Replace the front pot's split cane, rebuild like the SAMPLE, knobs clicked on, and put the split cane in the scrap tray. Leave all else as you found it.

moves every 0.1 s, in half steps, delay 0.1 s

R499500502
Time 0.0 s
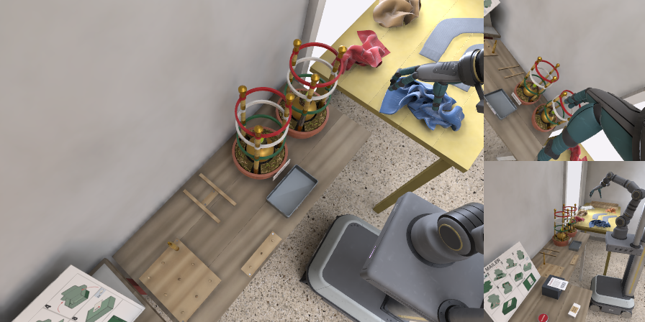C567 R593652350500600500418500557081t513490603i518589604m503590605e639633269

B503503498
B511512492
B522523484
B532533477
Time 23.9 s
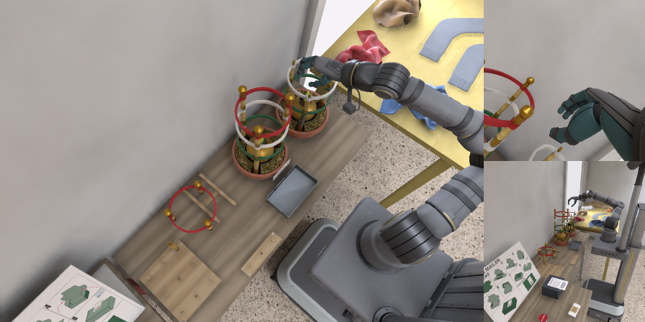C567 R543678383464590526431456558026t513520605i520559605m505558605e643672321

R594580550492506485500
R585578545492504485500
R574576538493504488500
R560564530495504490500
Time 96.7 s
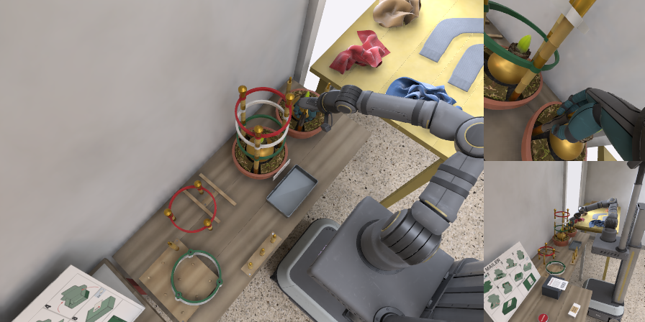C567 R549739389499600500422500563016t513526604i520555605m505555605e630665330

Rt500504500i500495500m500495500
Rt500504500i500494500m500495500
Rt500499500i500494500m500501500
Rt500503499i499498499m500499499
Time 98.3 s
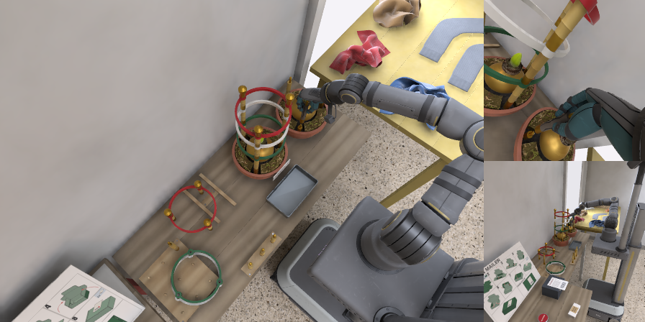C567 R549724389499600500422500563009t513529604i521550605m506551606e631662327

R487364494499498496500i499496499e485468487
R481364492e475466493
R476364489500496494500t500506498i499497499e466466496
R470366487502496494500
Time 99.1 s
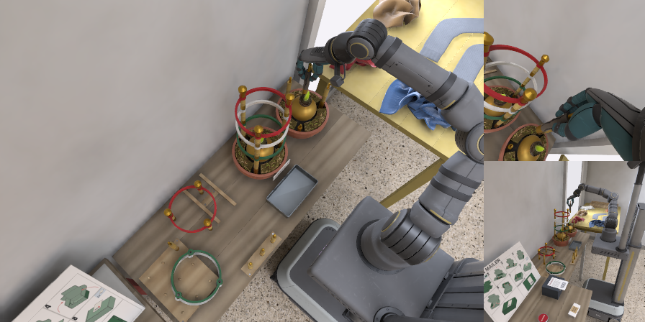C567 R542677385505600501420504560009t513528604i520549605m506550605e620649323

R419402449503488488500e408472502
R408422438503486488500e409478498
R402442428503486490500e410482495
R396462420503486490500e415486490
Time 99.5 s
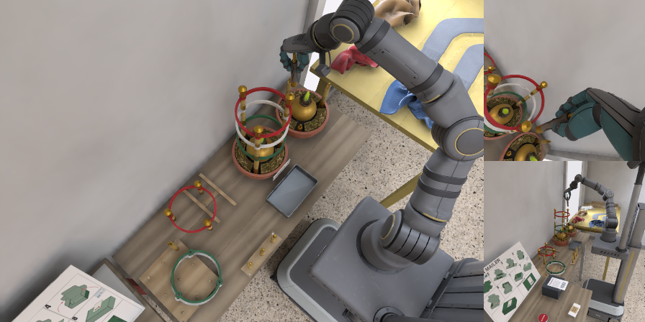C567 R529659377512599503417509555009t513528604i520549605m506550605e604644323

R395480415504486493500e422490488
R394496413504486495500e431494488
R397510410501486496500e437498488
R400522408501486498500e441502489
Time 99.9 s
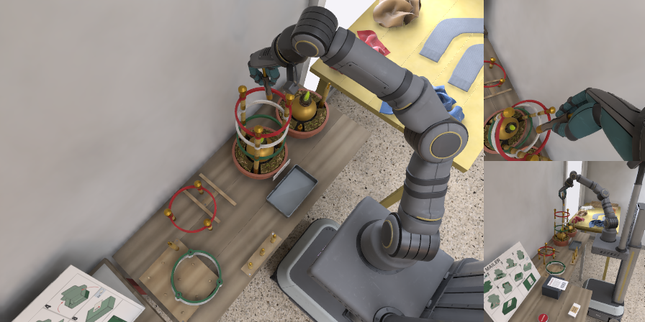C567 R511655362517598506413512548009t513528604i520549605m506550605e590642321

R403530409500484500500e445506490
R405538410500484500500e448508491
R407544411499484502500e448510491
R410550409499486502500e448512491
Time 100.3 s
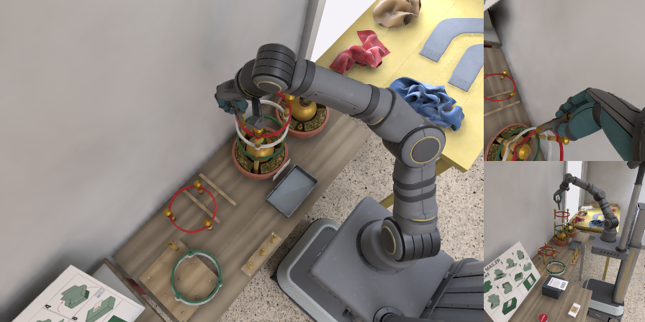C567 R494659346518598508409513540009t513528604i520549605m506550605e580643319

R414556410499486504500e448516491
R417560411499486504500e448520493
R419564414496484505500
R421568414496484505500
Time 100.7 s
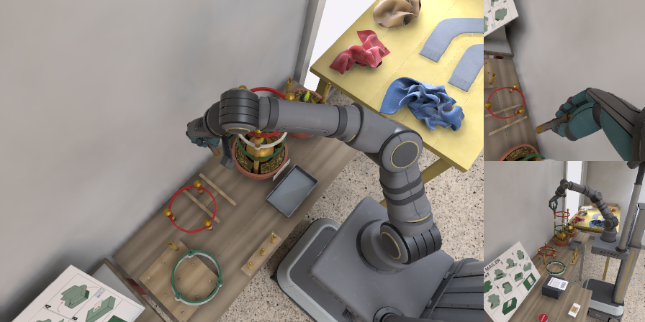C567 R478669329516598509406512532009t513528604i520549605m506550605e570645318

R423572415496484505500
R425574416496484507500
R428578417496484507500
R430582419496484507500e447538489
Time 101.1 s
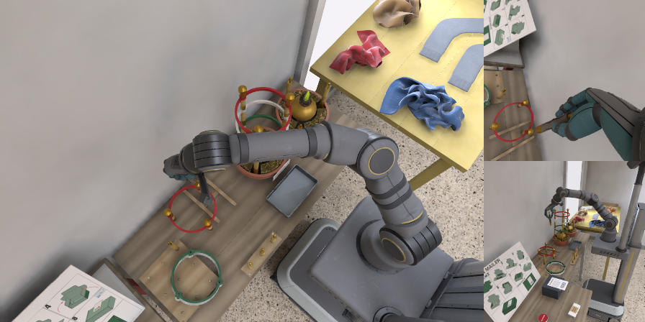C567 R464682314513599509403510522009t513528604i520549605m506550605e560650315

R434586420496484507500e447544489
R435590423493486508500
R438592426493486508500
R442596429493486508500
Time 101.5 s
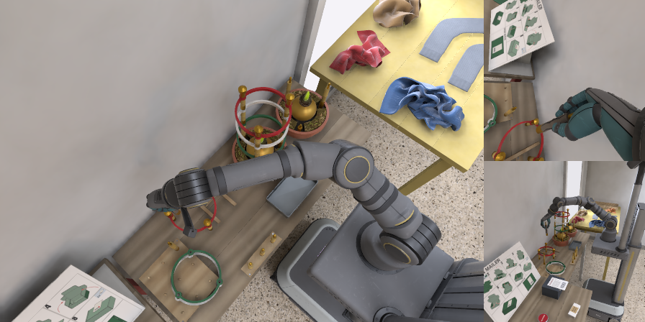C567 R452697299508599507401507513009t513528604i520549605m506550605e551657313

R445600432494486507500
R450606435494486507500
R452610442494486507500
R458616450494488507500e460572480
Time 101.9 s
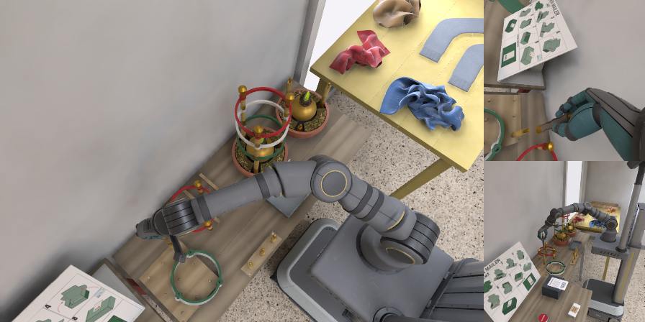C567 R442714286504600504400504504009t513528604i520549605m506550605e542666308

R465620456494490507500
R472618467496492505500
R481608478
R489590488499498504500
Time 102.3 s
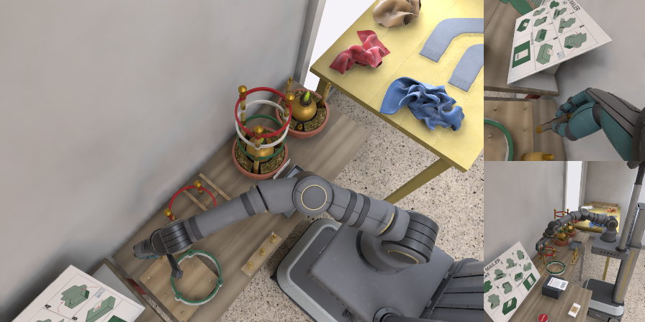C567 R435735277501600501400501497009t513528604i520549605m506550605e535678304

R495568494
R498540499
hold
hold
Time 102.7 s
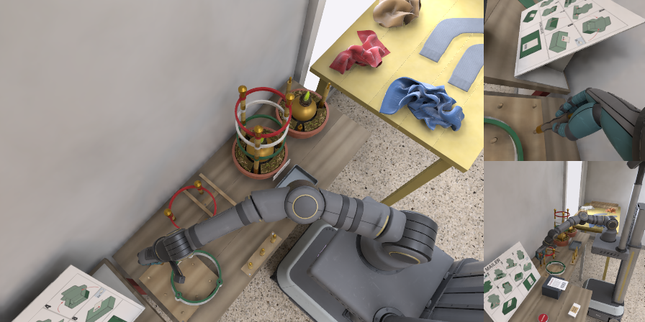C567 R434749275500600500400500496009t513528604i520549605m506550605e533685301

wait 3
R501498502
R503498503
hold
hold
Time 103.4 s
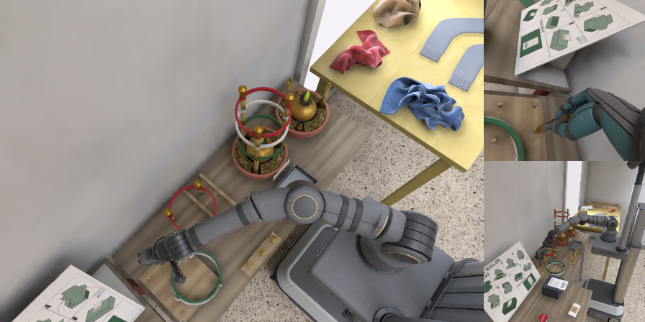C567 R434749276500600500400500496009t513528604i520549605m506550605e533685301

hold
R501500502
R501504502
R501510502
R499516502
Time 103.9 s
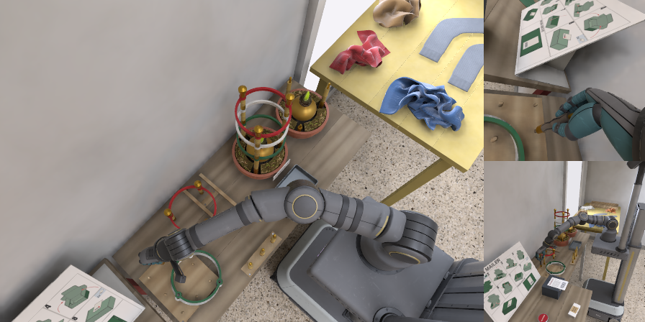C567 R434750276500600500400500496009t513528604i520549605m506550605e533685302

R499520502
R501522502t499506499i500498500
R502516501
hold
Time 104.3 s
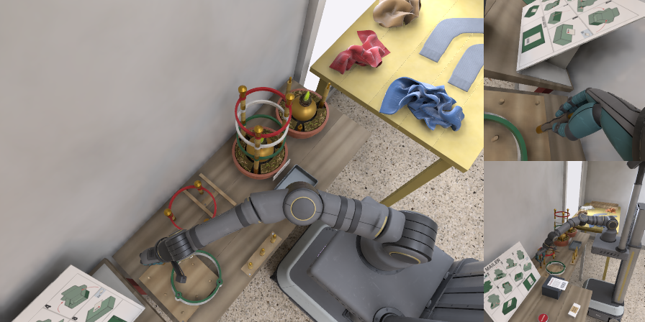C567 R434754276500600500400500496009t513528605i520550606m506550605e533687301

hold
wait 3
R501498502t500503499i500499499m500498499
R501496502t501500500i500499500m500499500
Rt500499500i500501500m500501500
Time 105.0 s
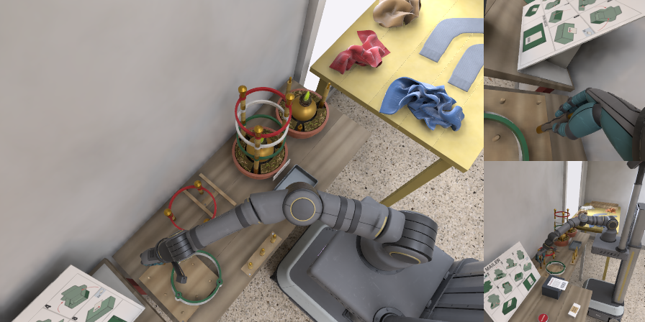C567 R434754276500600500400500496009t513528605i520549606m506550605e533687301

Rt500498500i500502500m500502500
Rt499498500i500503500m500503500
R501494502t500497500i500504500m500503500
R501486502t500493500i500509500m500508500
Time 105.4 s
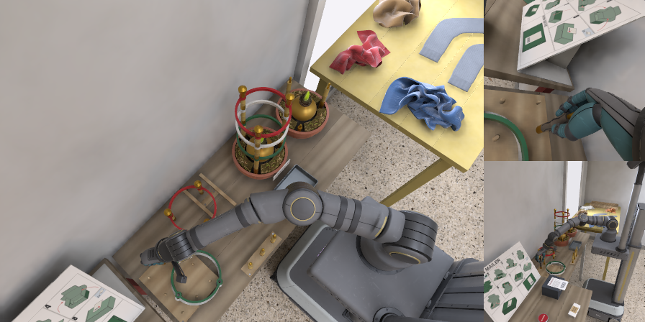C567 R434754276500600500400500496014t513526605i520552606m506553605e533687301

R501472502
R502452507
R504434516e511474518
R511422534
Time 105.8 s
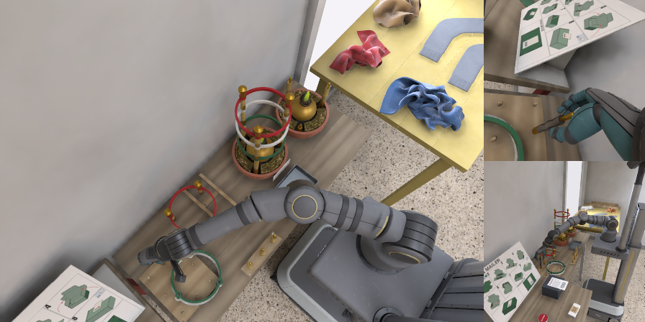C567 R434749276500600500400500496027t513520605i520560606m506560605e533685302

R521418550499498502500
R539436553
R554462545
R550492529499500498500
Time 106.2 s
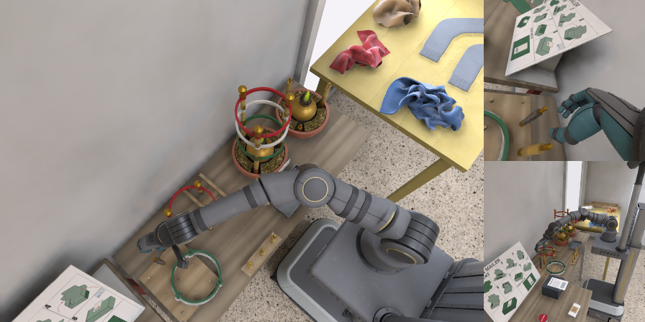C567 R438736284499600500400499495028t513519605i520560606m506560605e538678309

R537512515
R521514506
hold
hold
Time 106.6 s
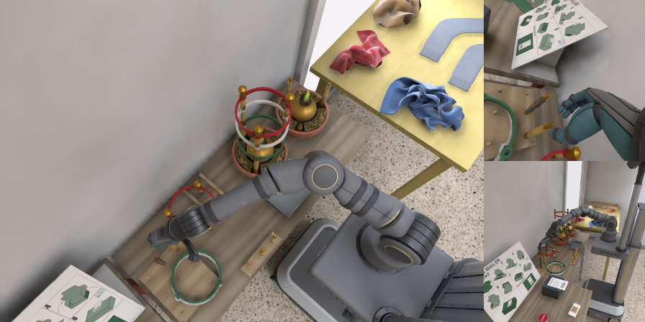C567 R444737287499600500400499495028t513519605i520560606m506560605e543673315

hold
R501534502501498498500
R501566502e489536503
R502582501
R500570500t500503500i500496500m499497500
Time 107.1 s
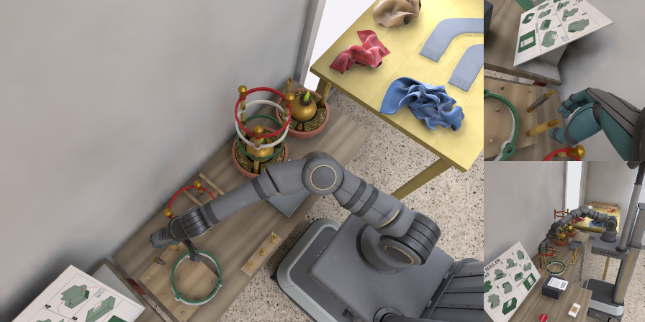C567 R444742287501600500400501495028t513519605i520560606m506560605e542675315

R502552501t500506499i499497499m499498499
R501536502t500508498i499496499m499497499
R501520502t500501500i500499500m500498500
hold
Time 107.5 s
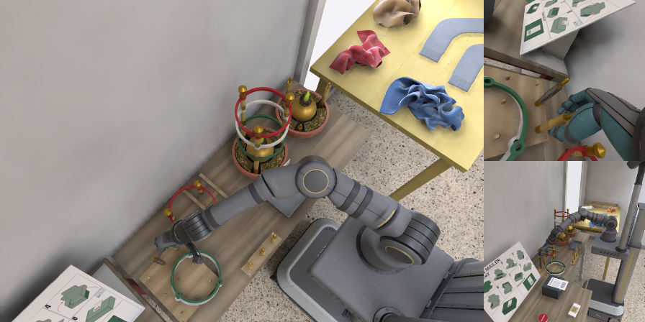C567 R444753287501600500400501495021t513524604i520557605m505558605e540680315

hold
Rt500501500i500497500m500498500
Rt500505500i500494500m500495500
hold
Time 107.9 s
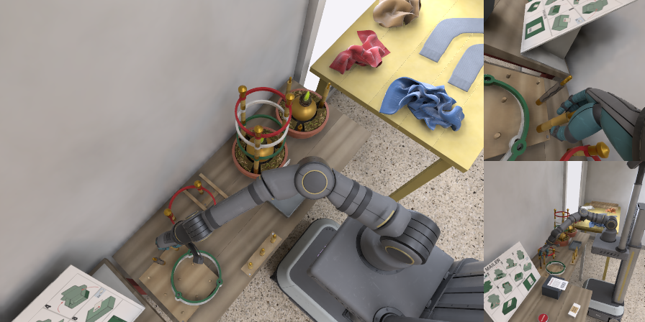C567 R444754287501600500400501495020t513523605i520556606m505556605e540681315

Rt500505500i500494500m500495500
Rt500505500i500494500m500495500
Rt500505500i500494500m500495500
Rt500500499i499499499m500497500
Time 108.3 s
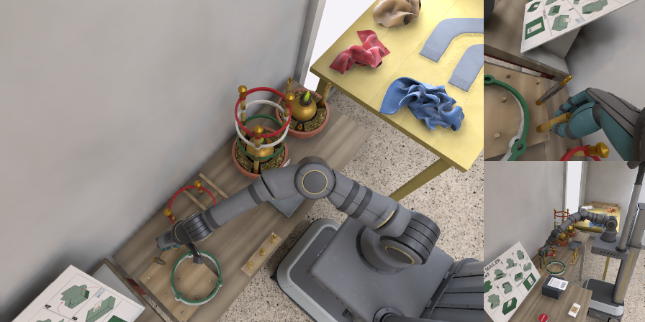C567 R444754287501600500400501495010t513528605i521550606m505550605e540680315

R502500501t500506498i499497498m500499499
Rt501508497i499497498
Rm500499499
Ri499496499m500498499
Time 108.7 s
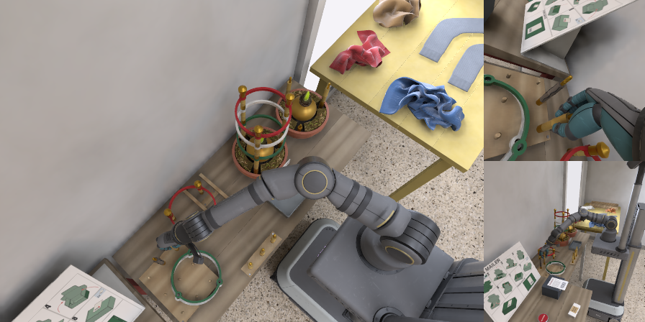C567 R444754287501600500400501495009t513528605i520549605m505550605e540680315

hold
hold
R502480501
R501462502
R503432503
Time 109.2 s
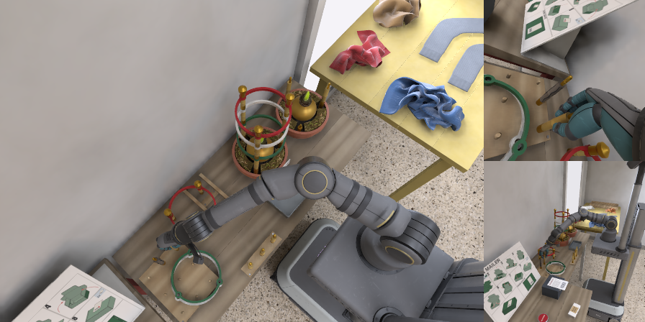C567 R444754287501600500400501495008t513529604i520549606m505550605e540680315

R510414507498500499500
R529398515496500499500e538448526
R552392523494502498500e555440539
R575396534494504498500
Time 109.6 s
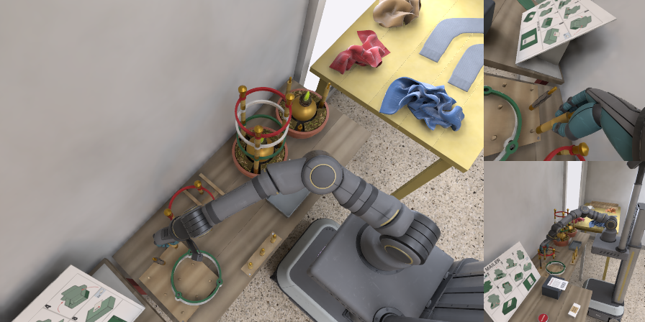C567 R446740288501600499400500495008t513529604i520549606m505550605e544673316

R590402541492506498500
R601414546492506498500
R607422548491506495500e609442540
R612432551491508495500e617452536
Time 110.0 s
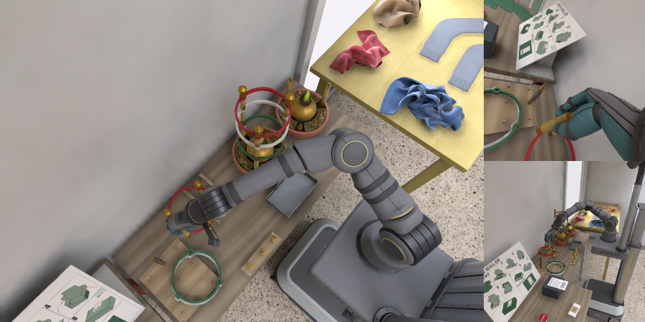C567 R459723294501600495400500498008t513529604i520549606m505550605e558661325

R614440552491510495500e620462531
R618448553492512498500e627468522
R620454552492512498500e631478515
R624460553492514498500e635488510
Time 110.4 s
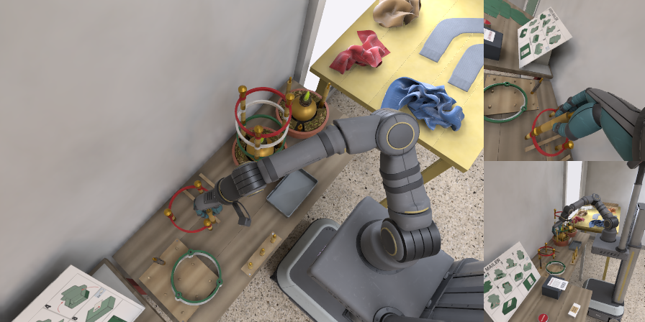C567 R479712303501600491400502503008t513529604i520549606m505550605e579653330

R626468555492516498500e636500504
R627476558494518498500e638512497
R627484558496518499500e639524488
R626490560497520497500e635536481
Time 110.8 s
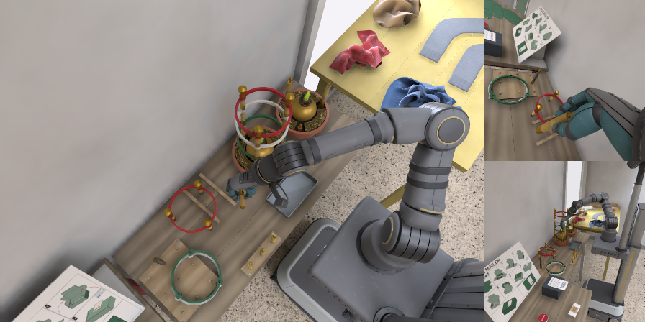C567 R500706312500599487401502512008t513529604i520549606m505550605e604651331

R624496561497522497500
R622504567499522498500
R619510570498524499500
R616516575501524498500
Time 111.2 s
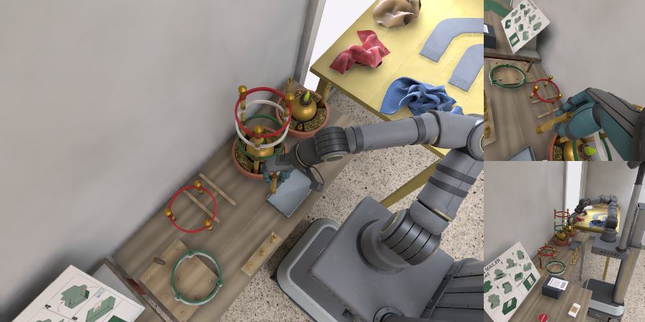C567 R522705323499599485403503525008t513529604i520549606m505550605e627658327

R608522581502526499500
R598530591505526497500
R587538600505526497500
R570542610505524497500e530526477
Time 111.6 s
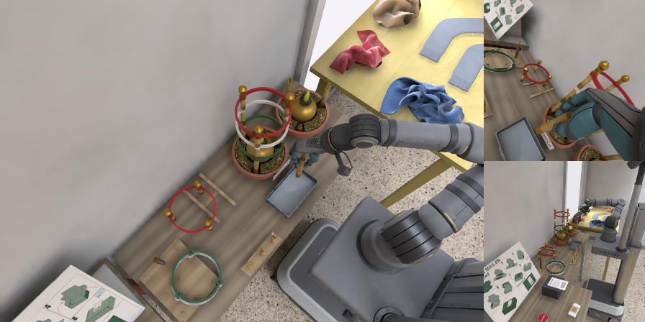C567 R541709337497599487408503539008t513529604i520549606m505550605e644667317

R554546616507524496500e511518497
R533550622509522496500
R520552625510520495500
R505554626510518495500
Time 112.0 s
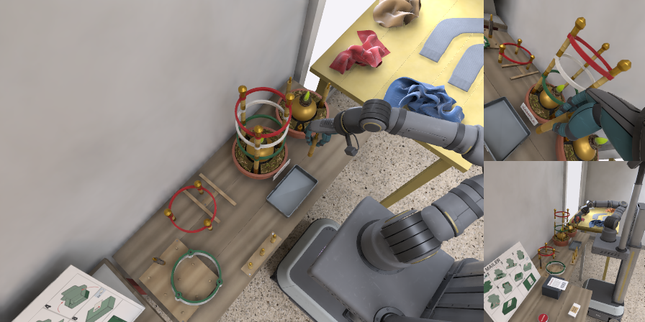C567 R551717357497599490415502552008t513529604i520549606m505550605e647670315

R495554626512516495500
R487550615511512497500
R484546599509510496500t501506499m500497499e457516554
R485538575507508496500e464518544
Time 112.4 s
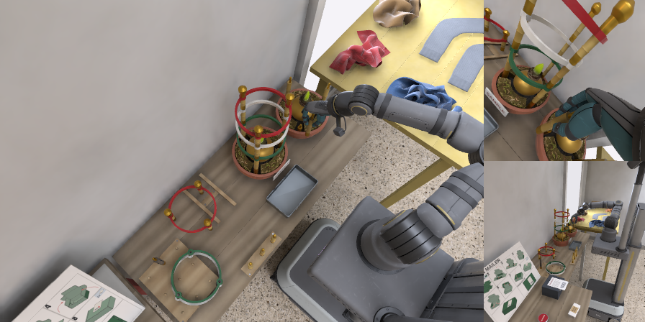C567 R552726378499600496420502560008t513529604i520549606m505550605e640670324

R485532552507506498500
R489520530
hold
hold
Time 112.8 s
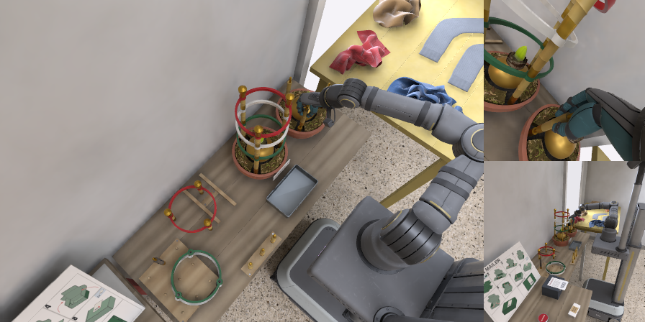C567 R549732389500600499422501563009t513528605i520549606m505550605e635673330

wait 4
R498500499
hold
hold
hold
R500504500
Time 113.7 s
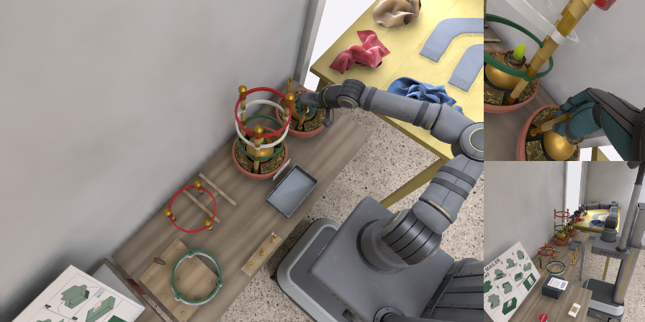C567 R549732389500600500422500563009t513528605i520549606m505550605e634673331

R502508499
R502514499
R501516498
R500518500
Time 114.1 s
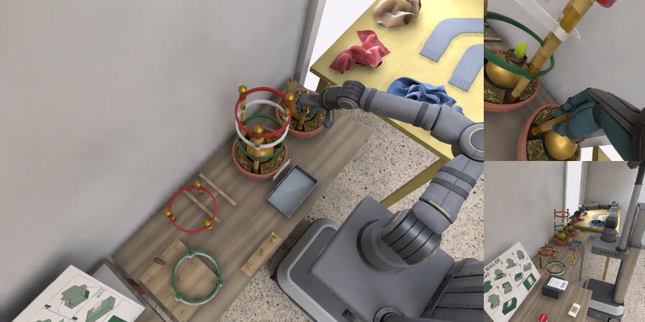C567 R549734389500600500422500563009t513528605i520549606m505550605e635674331

R498520499
R500520500
R500520500
R500514500
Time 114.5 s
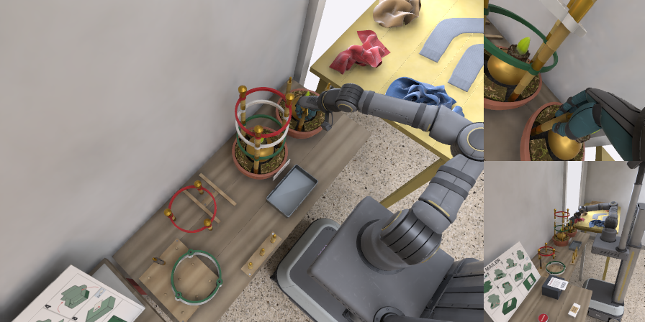C567 R549738389500600500422500563009t513528605i520549606m505550605e634674331

hold
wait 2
Rt500503499i500498499m500498499
R499500502t500499500i500499500m500499500
Ri500501500m500501500
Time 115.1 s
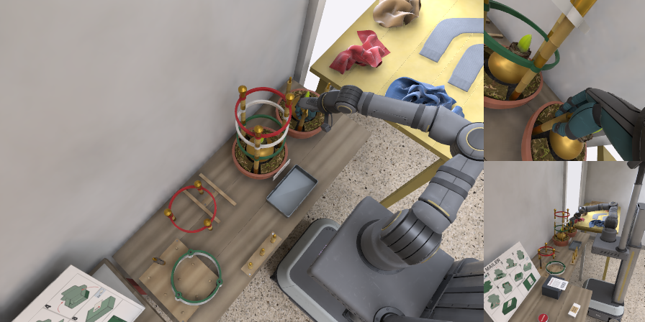C567 R549739389500600500422500563009t513528605i520549606m505550605e634675331

Rt500499500i500502500m500502500
R498498499t500498500i500503500m500503500
R498494499t500497500i500504500m500504500
R498482499t500492500i500508500m500508500
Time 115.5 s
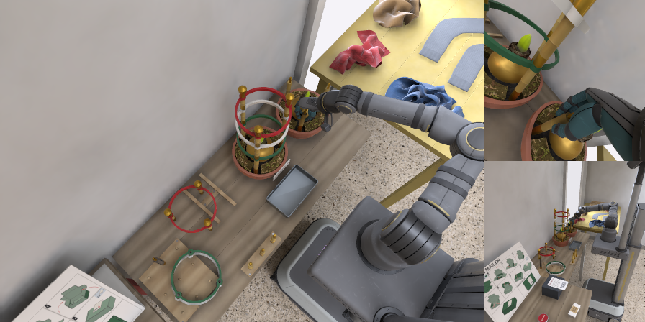C567 R549739389500600500422500563013t513526605i521552606m505552605e634675331

R500466500i500508500
R501440498e505486489
R504416495500498500500e509482484
R507392483500492500500m500501500e515480477
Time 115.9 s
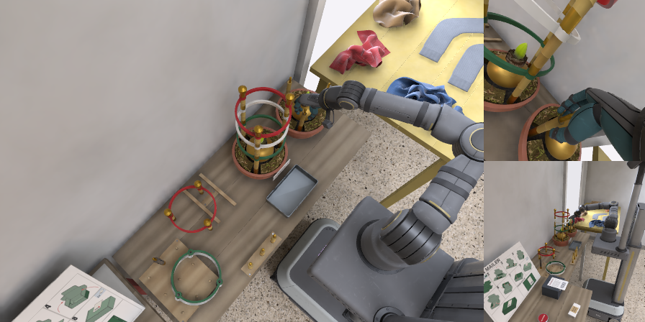C567 R549732389500600500422500563028t512519605i521560606m506559605e635673330

R510380472501488502500t500501500i499499500m500499500
R513378454501482502500m500499500
R516382438503476505500
R515396419502468507500e538506461
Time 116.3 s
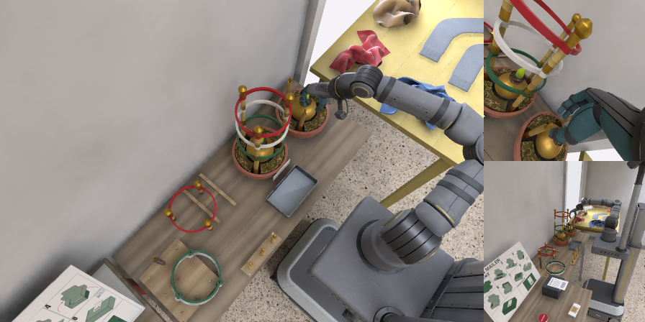C567 R551711383499600501418498557027t513519605i520559606m506558605e638669325

R511410403502464507500e540520464
R504428395502460507500
R495444388502458509500
R482458384500458508500
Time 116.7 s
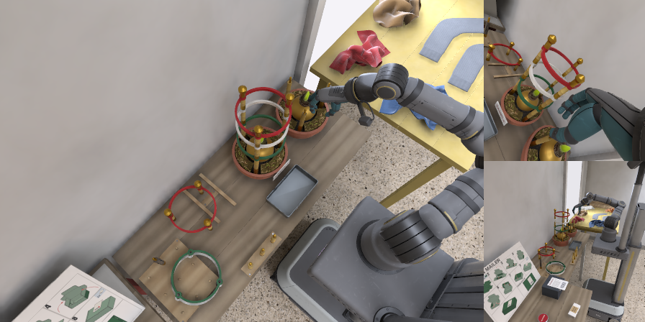C567 R553696366494600503408493538026t513520605i520559606m506558605e645671318

R469468383499458510500
R455480383500458508500
R445488382499458510500
R434500385500460508500
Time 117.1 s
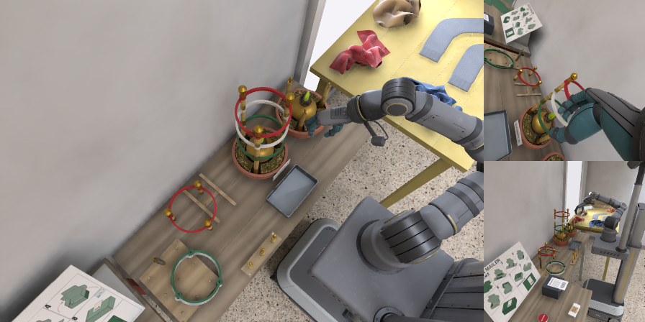C567 R548690346488599502402488514026t513520605i520559606m506558605e647674317

R427508387497462510500e473510542
R421518394497462510500
R416526396497462510500
R412536402498464508500
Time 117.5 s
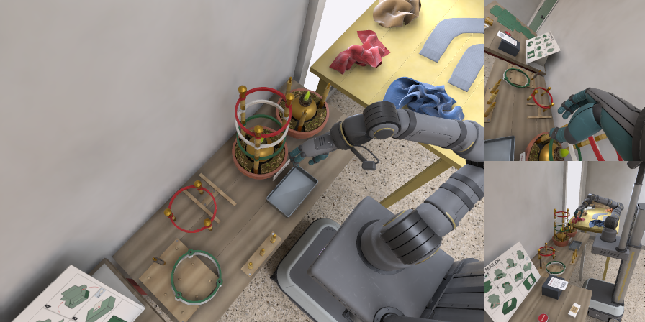C567 R536692326483599498402483491026t513520605i520559606m506558605e643675323

R408544407498466508500
R409554413498466508500
R407560419497466510500
R406568423498468508500
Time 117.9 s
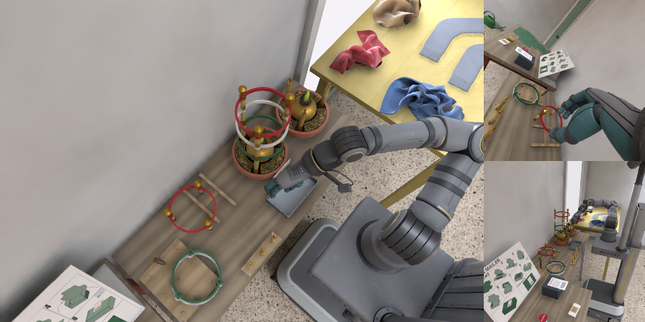C567 R520699310480598493407479471026t513520605i520559606m506558605e632672332

R406574429496470507500
R407580433496470507500e378504546
R407584440496470507500e374520540
R409590442498472508500e372534533
